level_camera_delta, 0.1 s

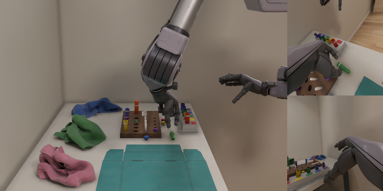R 360 401 1618, -89 44 -6, -36 -62 70, 96, tips 15 -12 123, 26 105 124, 5 106 125, -16 106 122, -40 102 103. L 106 478 1406, 7 98 -17, -47 -12 -87, 21, tips 15 -20 124, 23 -70 126, 5 -43 74, -11 -40 66, -27 -38 59. Base. Camera 533, 0 25 97, 100 0 0

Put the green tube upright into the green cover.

R500500500t500500500i500500500m500500500r500500500 L500499506492534492498t500499500i500505499m500500500r500500499l500500500
